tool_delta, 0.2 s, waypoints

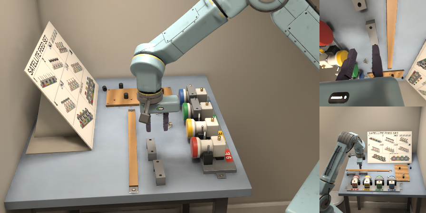R -28 592 928, 0 100 2, -99 1 -10, 35. Base. Camera 692, 0 49 87, 100 1 0

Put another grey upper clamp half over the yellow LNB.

R518513534500502500500 B500500500
